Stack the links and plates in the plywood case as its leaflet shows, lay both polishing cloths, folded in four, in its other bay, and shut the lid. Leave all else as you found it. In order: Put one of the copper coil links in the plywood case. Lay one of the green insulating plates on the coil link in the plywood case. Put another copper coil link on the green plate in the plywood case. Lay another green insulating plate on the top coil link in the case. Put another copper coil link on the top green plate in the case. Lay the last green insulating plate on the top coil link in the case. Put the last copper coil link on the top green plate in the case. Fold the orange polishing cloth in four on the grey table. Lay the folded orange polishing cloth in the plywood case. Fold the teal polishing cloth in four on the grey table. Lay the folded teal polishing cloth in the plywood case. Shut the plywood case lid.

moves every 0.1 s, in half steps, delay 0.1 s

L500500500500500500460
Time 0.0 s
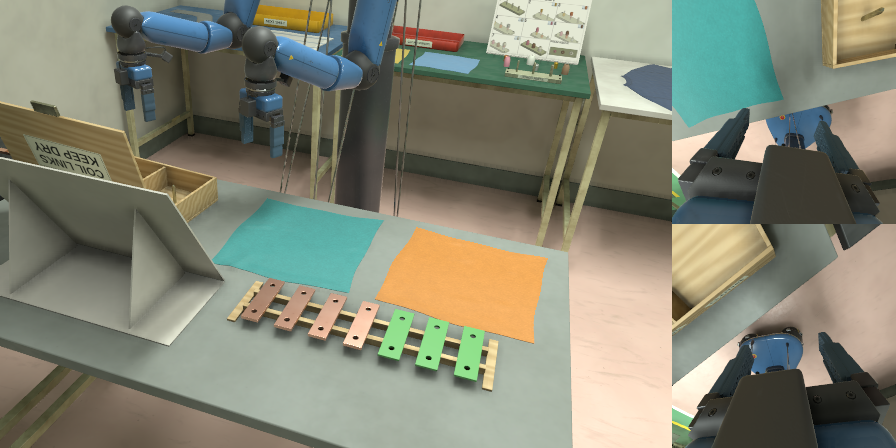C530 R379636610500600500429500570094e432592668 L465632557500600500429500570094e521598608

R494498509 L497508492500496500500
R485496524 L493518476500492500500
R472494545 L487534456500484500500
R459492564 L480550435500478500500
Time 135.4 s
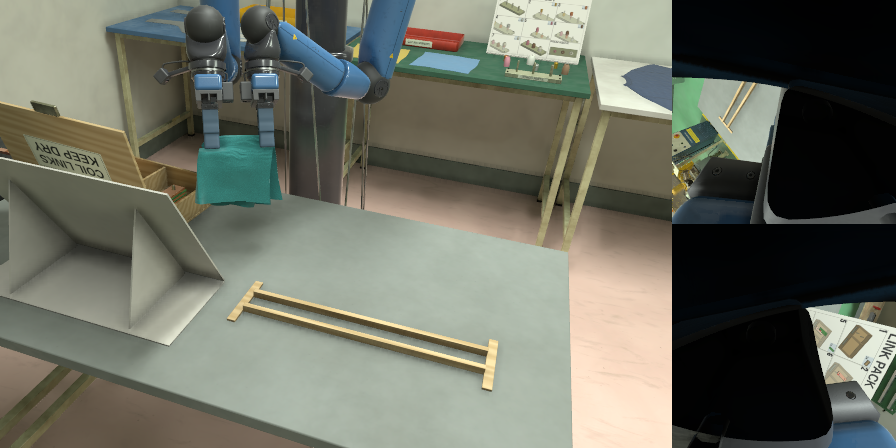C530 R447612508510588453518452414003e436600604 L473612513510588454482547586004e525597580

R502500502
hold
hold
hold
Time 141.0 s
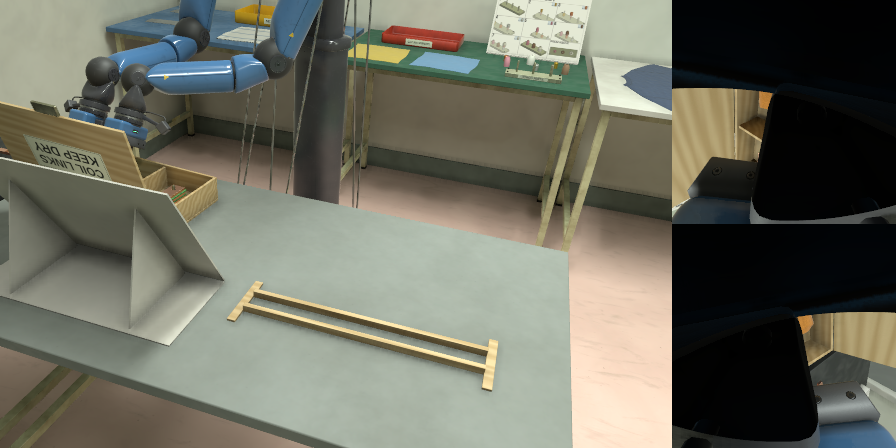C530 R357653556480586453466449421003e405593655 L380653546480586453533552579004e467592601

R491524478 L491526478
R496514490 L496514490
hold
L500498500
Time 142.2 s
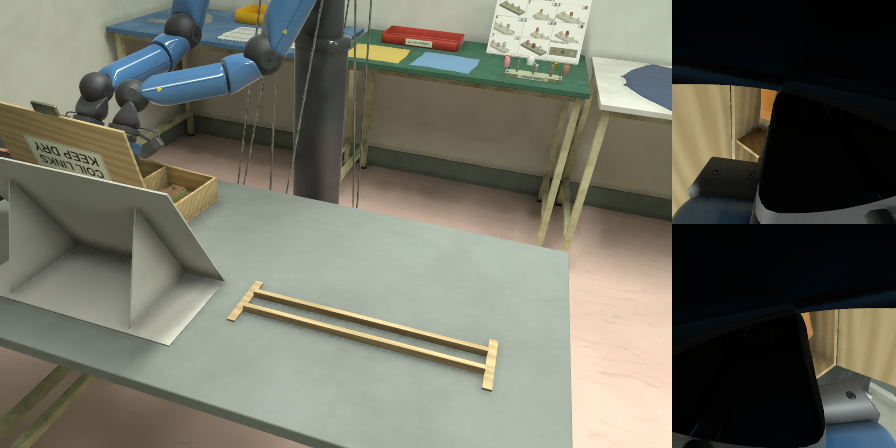C530 R354659551479585452467448421019e402590648 L378659541479585452533552579017e462589598

hold
R496500493 L496498493
R490498477 L490496477499500499500
R485494462499498499500 L483494464
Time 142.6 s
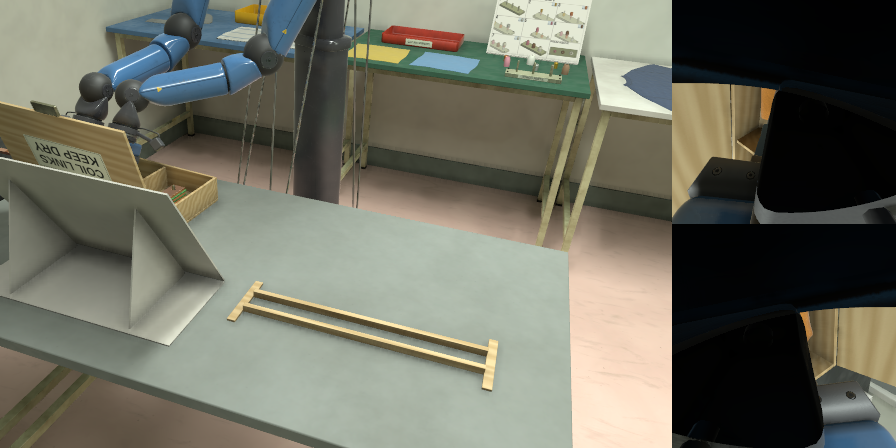C530 R354659550479585452467448421019e402590648 L378659540479585452533552579020e462589598

R482490457 L482492459
R486474472 L487474471
R497444497 L500444497
R507424520503500497540 L517426522504500499540
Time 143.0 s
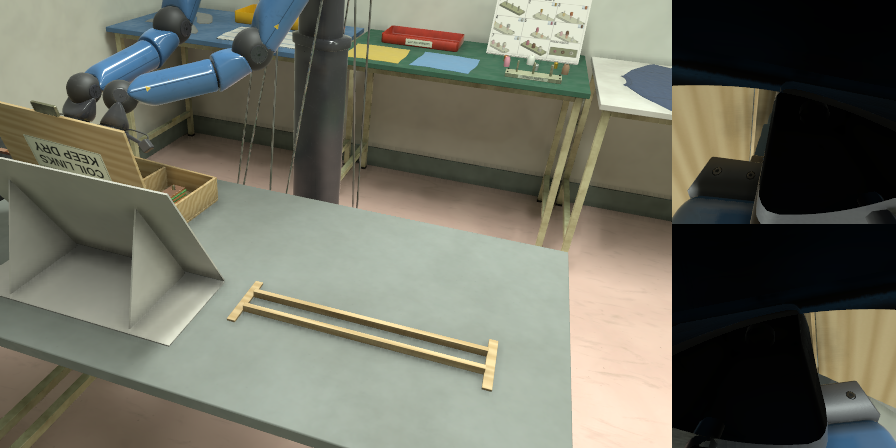C530 R351657543480585452467448421019e398584640 L375657533480585451533553578020e457585593

R515416532507502496540 L533424543507500496540
R522416518503516489540 L553436549507500496540
R526418487493540477540 L573454548507500496540
R529414458485558468540 L588464547507500496540
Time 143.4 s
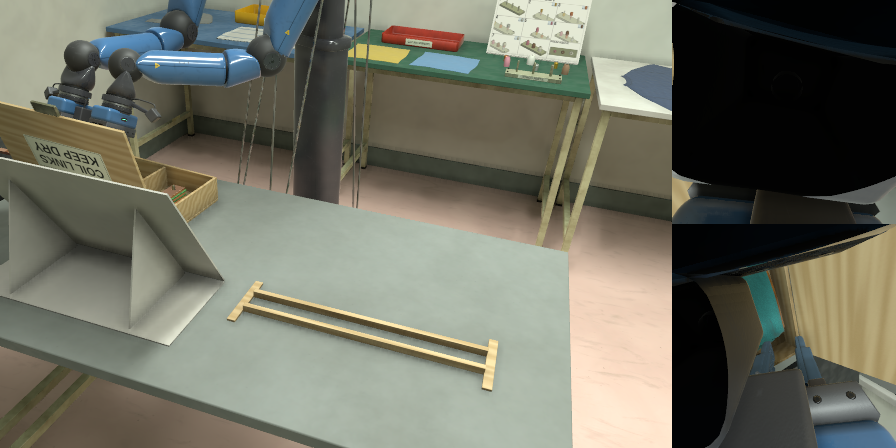C530 R353638547482587455461451422039e401588645 L381640540481587455534549580035e466591598

R533410444482564465530 L600468548506500497540
R536408441481564464500 L607468549506498497530
R534404442481564464500 L606468552506498497500
R534404445481564464500 L605468553506500497500
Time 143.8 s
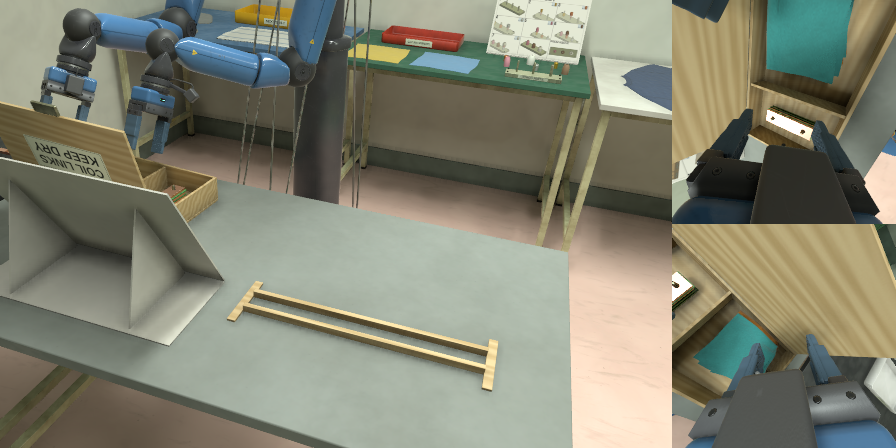C530 R359621538482586452424457451062e401584637 L399633549482589459535545582086e484598606

R533406444482564465500 L604468552507500496500
R533410444482564465500 L605468551506500495500
R533412444482564465500 L602470548504500496500
R529424452484554471500 L589474541506498497500
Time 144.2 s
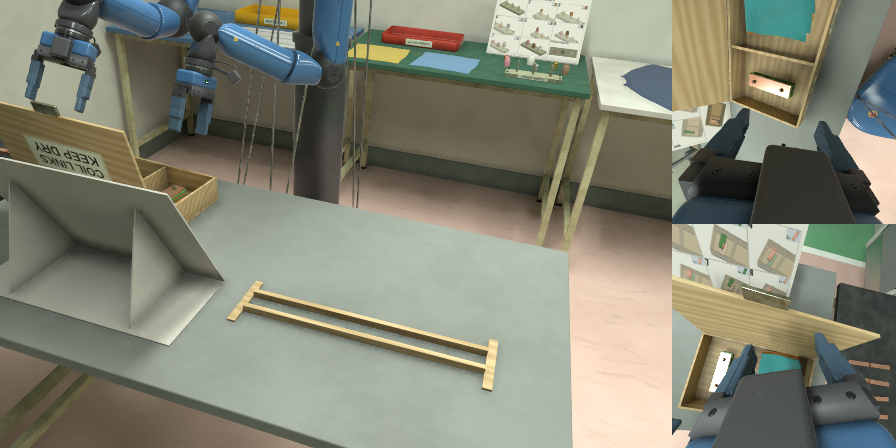C530 R367598523480583448402481507083e402575626 L426625562484592463536540584094e502600614

R520442466487538480500 L565480530
R509466481492524485500 L539488519503500497500
R502486493 L515496511
hold
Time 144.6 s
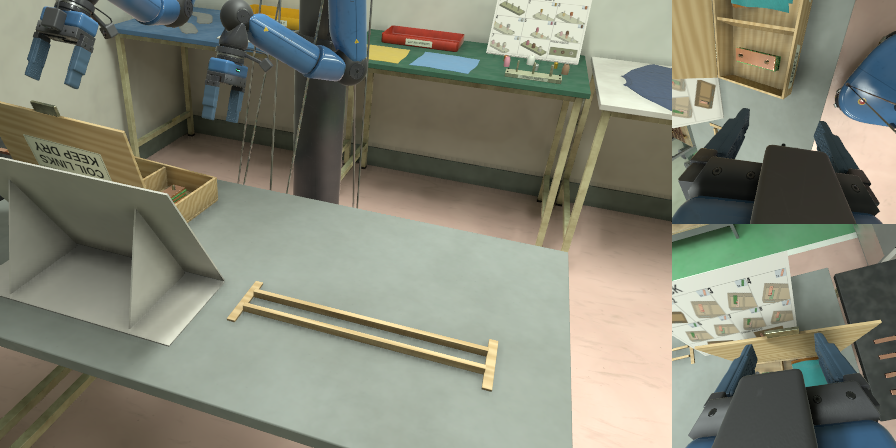C530 R372585515477582447408499539083e404568618 L441620568485593466536537585094e514599620

hold
hold
hold
hold
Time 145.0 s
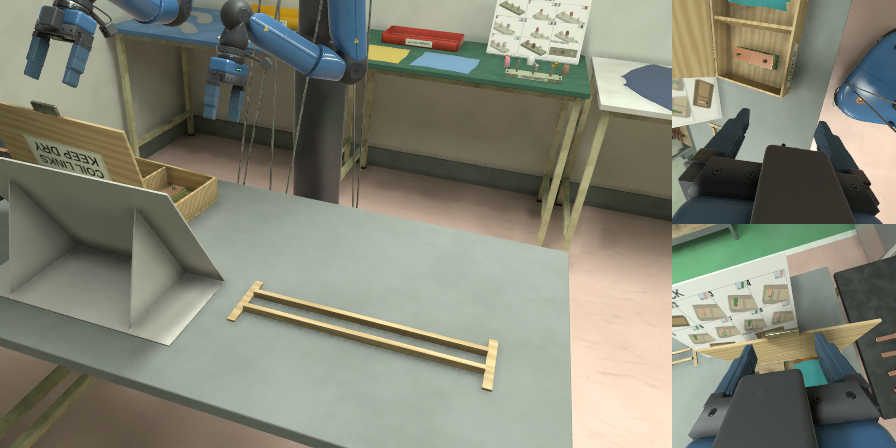C530 R372585515478582447408500539083e404568618 L440620569486593466537536586094e514599620

hold
hold
hold
hold
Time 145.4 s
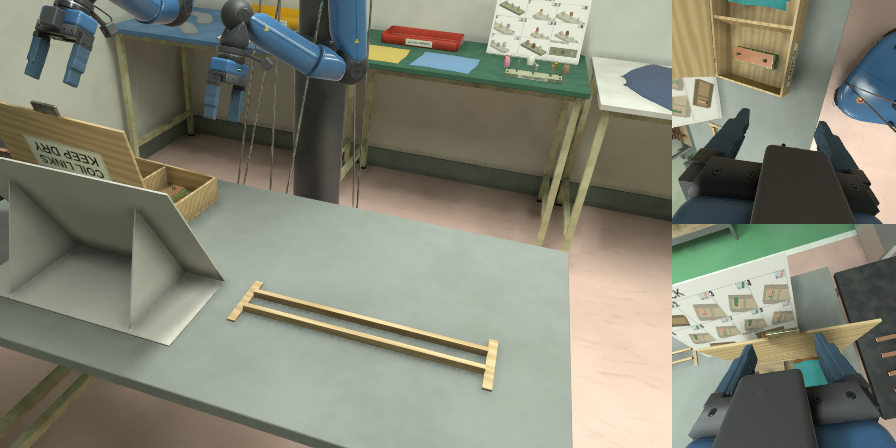C530 R372585515478582447408500539083e404568618 L441620569486593466536537586094e514599620

R501498501
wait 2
R498514491
R494530481
R490540474
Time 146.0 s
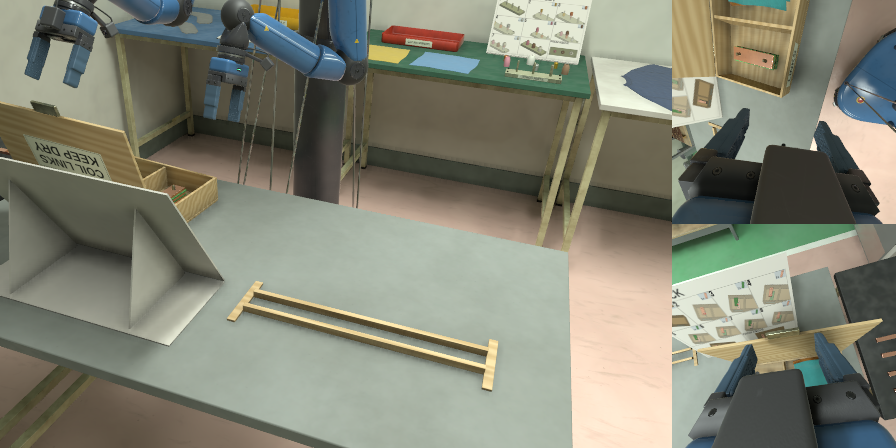C530 R372585515478582447408500539083e404567618 L441620569486593466536537586094e514599620

R490542471
R493536477
R494526484
R496514493
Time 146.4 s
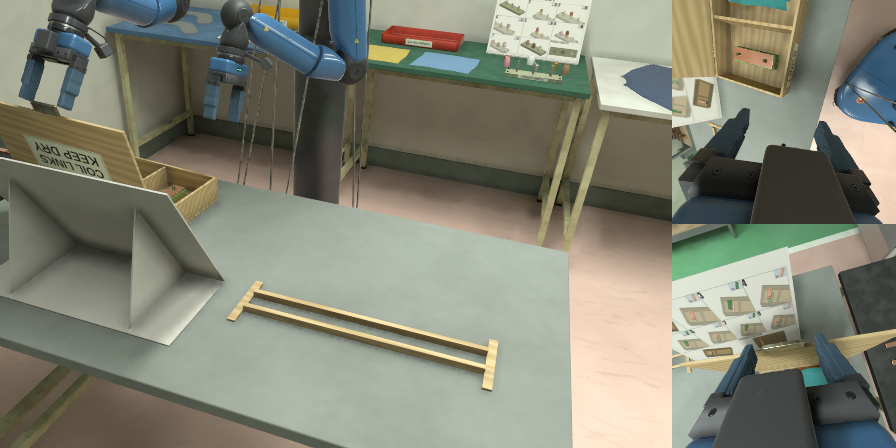C530 R370595509478582447408500539083e403564615 L441620569486593466536537586094e514599620

hold
R500500500
R500500500500500500471
hold
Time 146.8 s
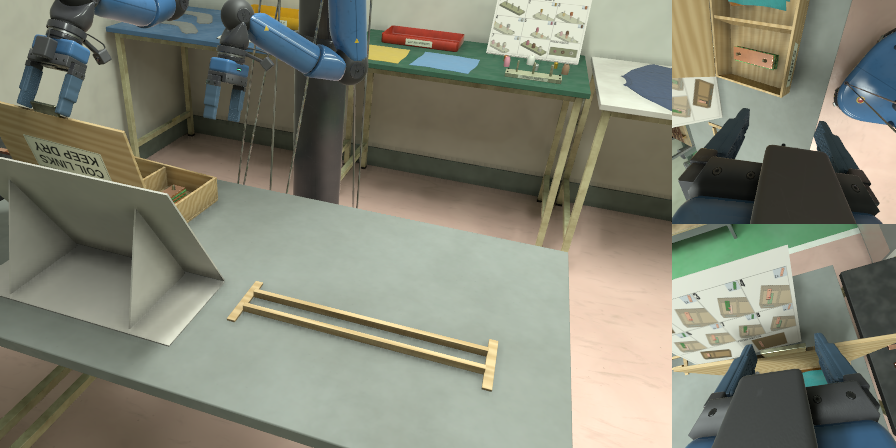C530 R369596508478582447408500539083e403564615 L441620569486593466536537586094e514599620

hold
hold
hold
hold
hold
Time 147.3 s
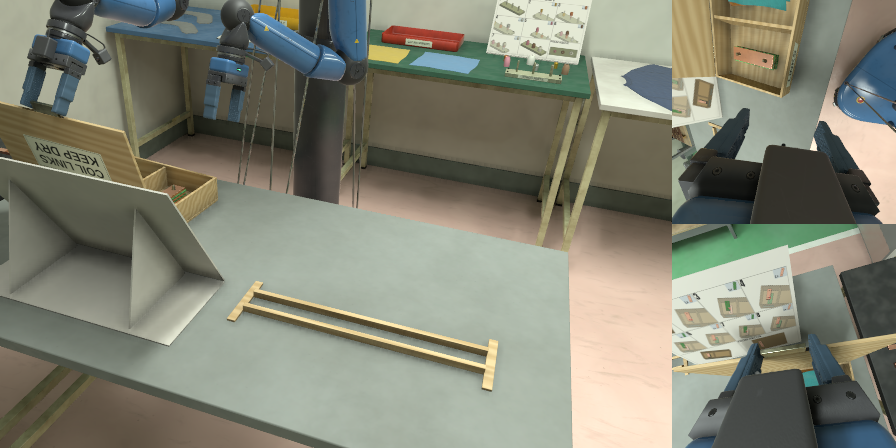C530 R369596508478582447408500539061e403564615 L441620569486593466536537586094e514599620

hold
R500498503
R507494520499500501500
R518490543497500503500
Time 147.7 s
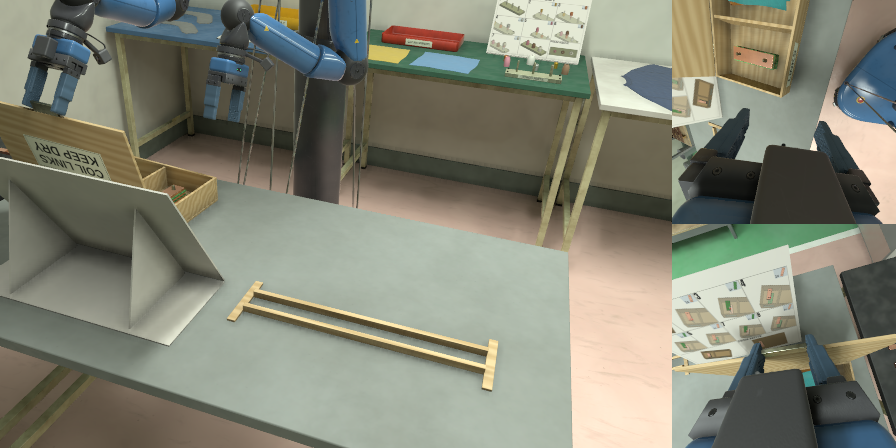C530 R370596508478582447408500539060e403564615 L441620568486593466536536586094e514599620

R528490569497500503500
R534492588497498503500 L501498501
R538502598496498504500
R536512597496500504500
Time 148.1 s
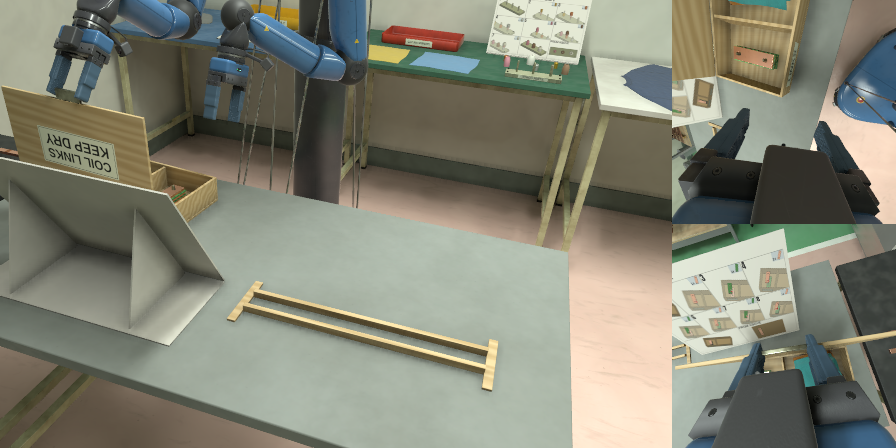C530 R376594524476579443408500539060e407577627 L441620568486593466536536586094e514599620

R536522594497500503500
R535532590496500501500
R532542587494500503500
R533552584496500504500
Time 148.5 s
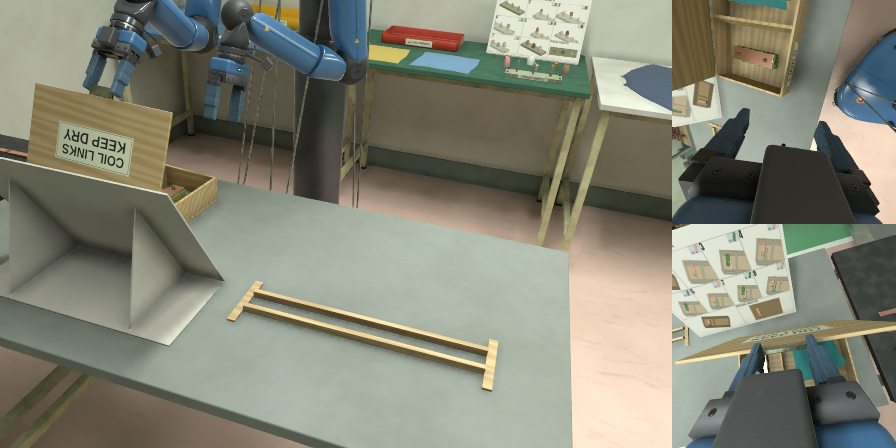C530 R385599544474575439408500539060e413591647 L441620568486593466536536586094e514599620

R529562579494500503500
R527568572494500503500
R524576565496500504500
R521582559494498503500
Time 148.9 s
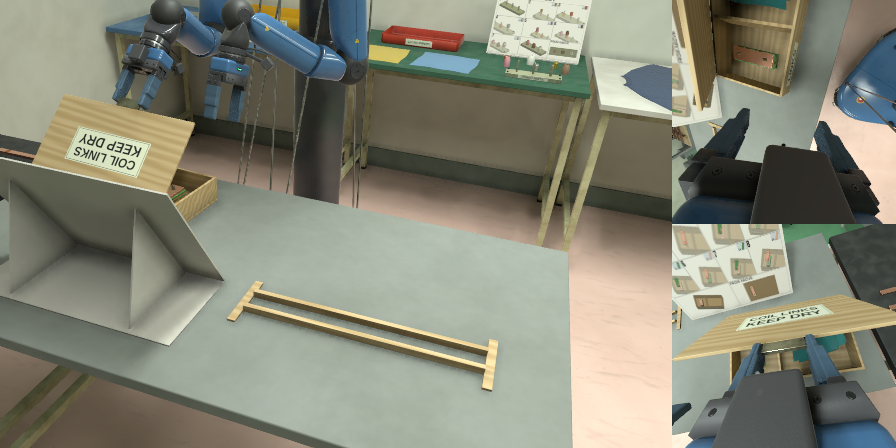C530 R392610560473572436408500539060e419599670 L441620569486593466536537586094e514599620

R517590549494500503500
R515590540494500503500
R511580530496500504500
R507564520497500503500 L499500499
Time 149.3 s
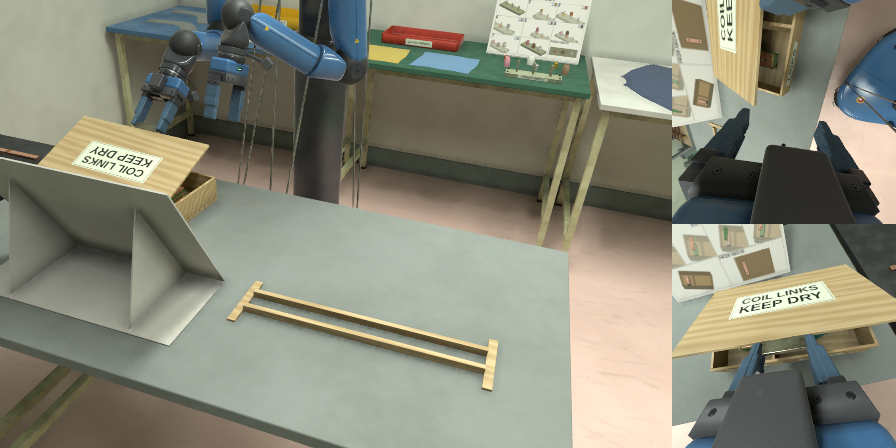C530 R396631572471568432408500539060e422600689 L441620569486593466536537586094e514599620

R505548514499500501500
R502536509499500501500
R503526506
R501518504
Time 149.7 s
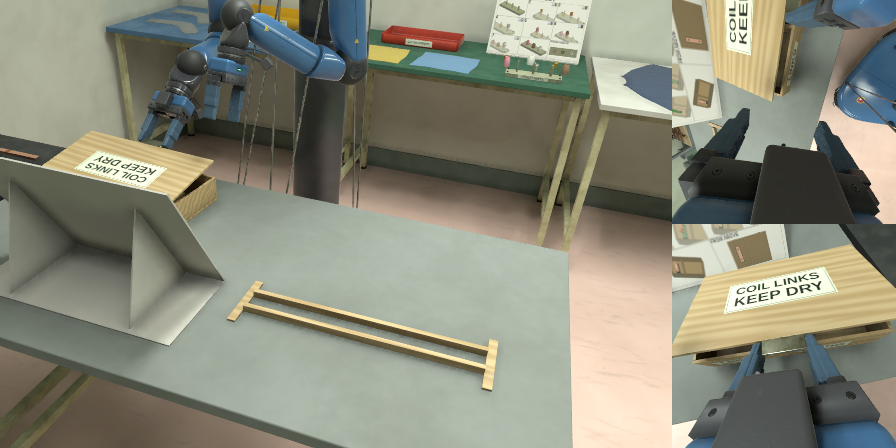C530 R397642574471566430408500539060e422600695 L441620568486593466536537586094e514599620

R500516503500500500500
R500514503
R501510501
R501510501501500501500
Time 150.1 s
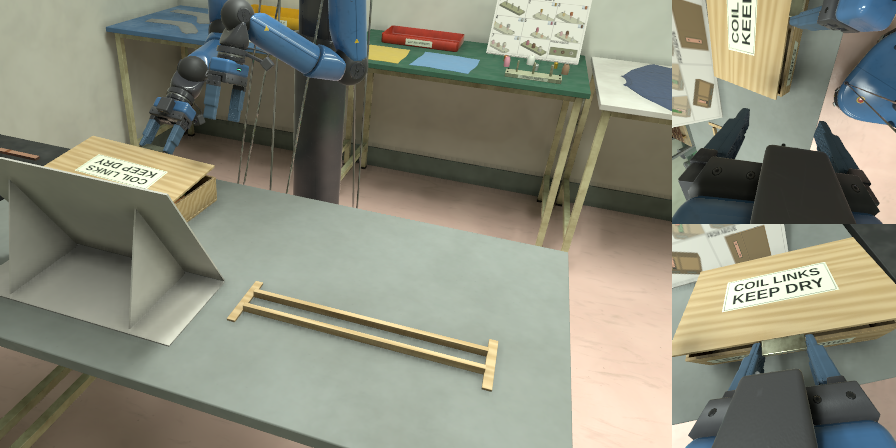C530 R398645575471565430408500539060e422599695 L441620568486593466536537586094e514599620

R501508501
R500506500499500501500
R500506500
R500506500
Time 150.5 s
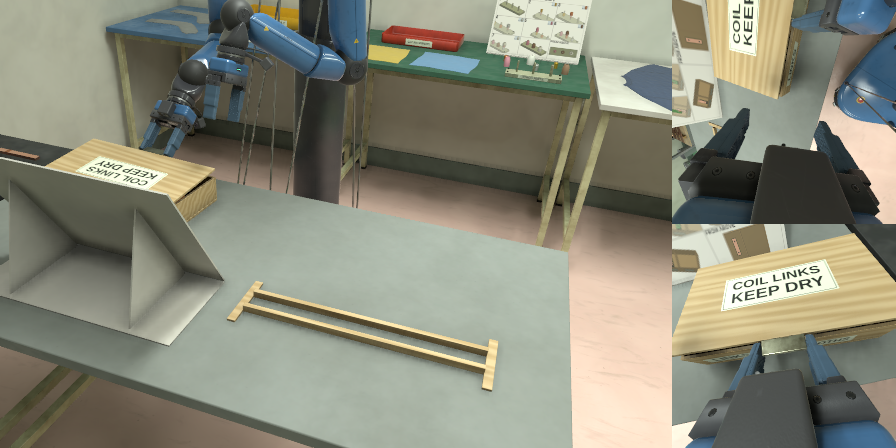C530 R398647575470564429408500539060e422599695 L441620569486593466536537586094e514599620

R500508500
R500508500
R500506500
R500506500
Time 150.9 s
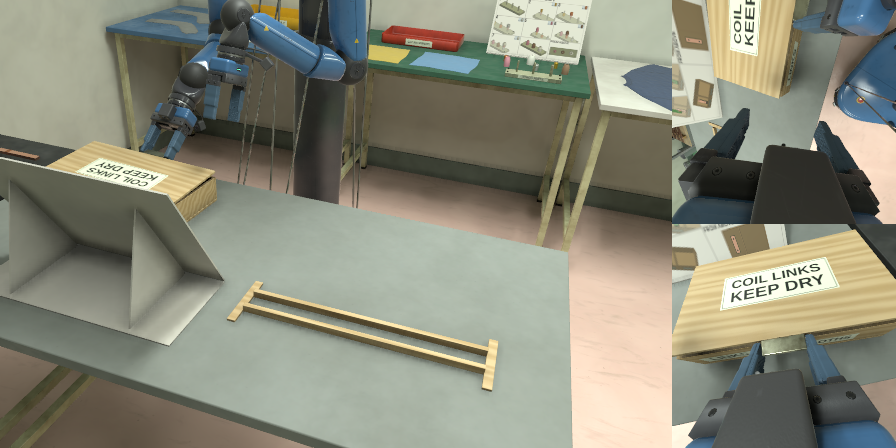C530 R398649575470564429408500539060e422599695 L441620569486593466536537586094e514599620

R500508500
R500506500
R500504500
hold
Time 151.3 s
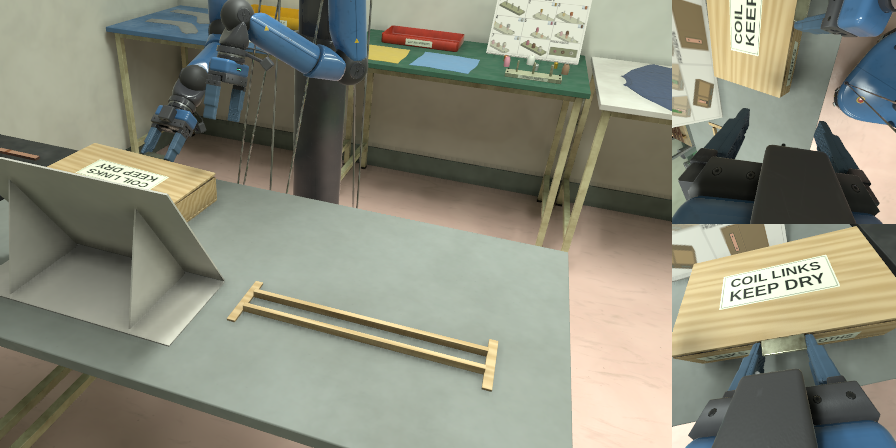C530 R398650575470564429408500539060e422599695 L441620569486593466536537586094e514599620

hold
hold
R500498500500500500516
hold
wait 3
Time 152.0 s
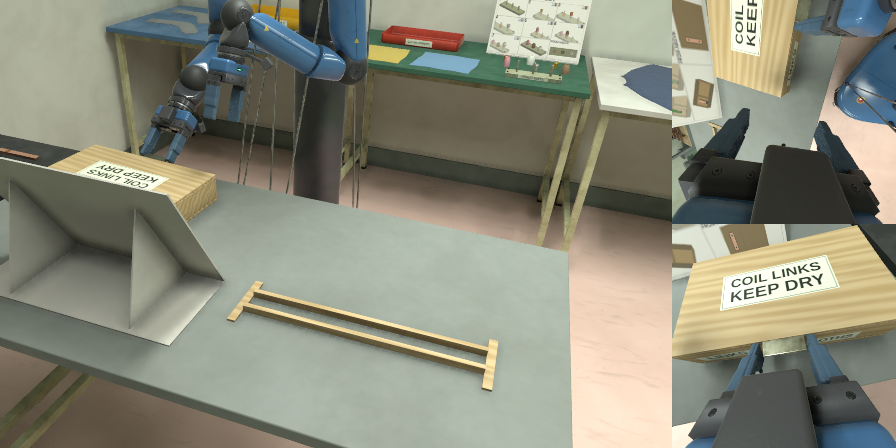C530 R398650575470564429408500539071e422599695 L441620568486593466536537586094e514599620

hold
R502494509
R507484520
R514472533
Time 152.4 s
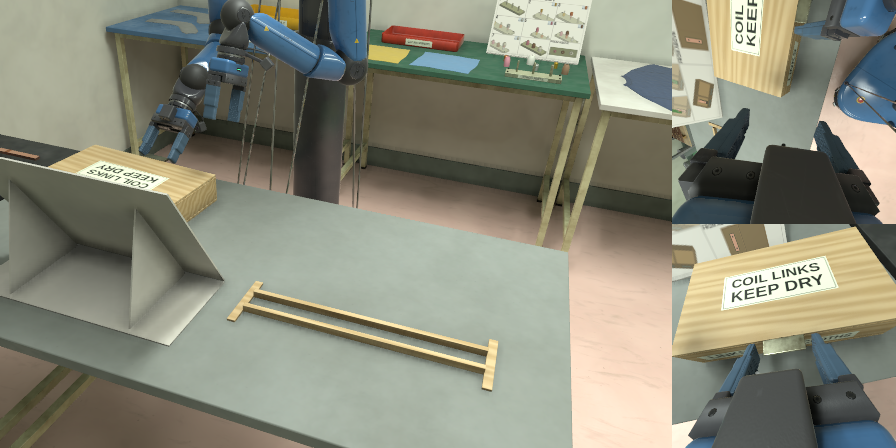C530 R398650576470564429408500539076e422599696 L441620568486593466536537586094e514599620

R519458548
R521454556
R523452555
R519458548499500501500
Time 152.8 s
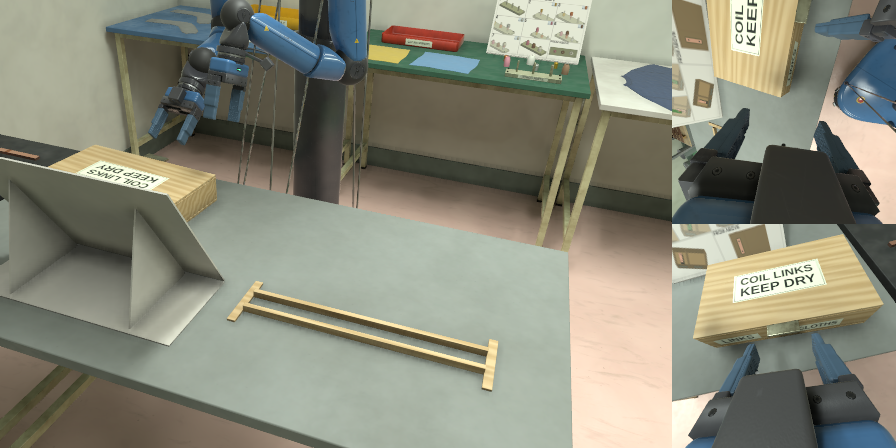C530 R403640587470565430408500539076e422597707 L441620569486593466536537586094e514599620

R512468535
R507480520
R504492507
hold
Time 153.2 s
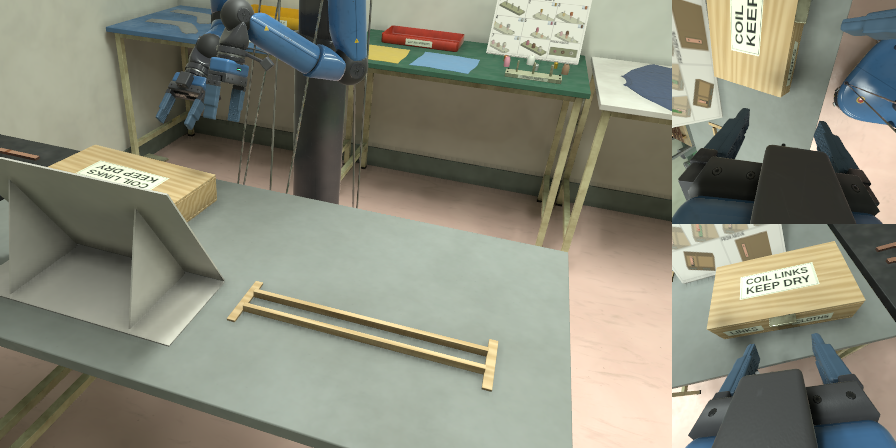C530 R405634594470564429408500539076e420595715 L441620569486593466536537586094e514599620

hold
hold
hold
hold
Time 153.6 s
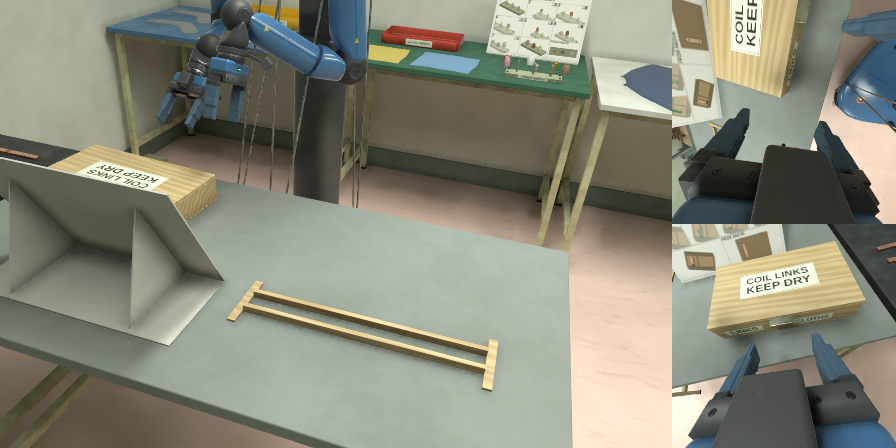C530 R405634594470564429408500539076e420595715 L441620568486593466536537586094e514599620

hold
hold
hold
hold
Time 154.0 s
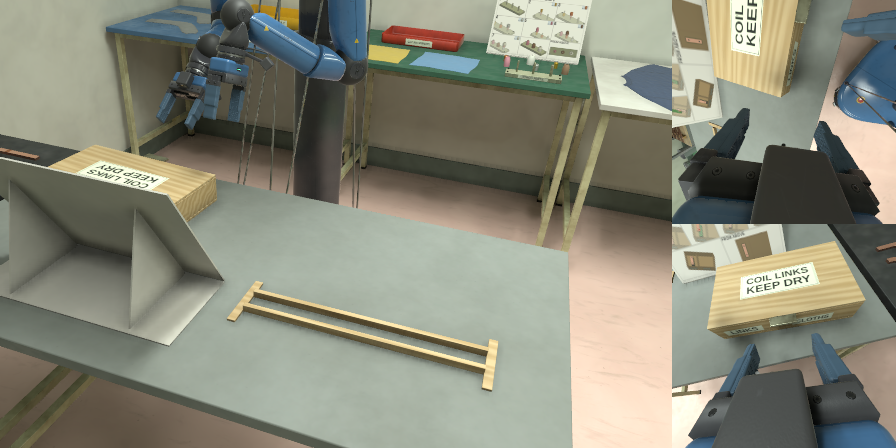C530 R405634594470564429408500539076e420595715 L441620569486593466536537586094e514599620

done
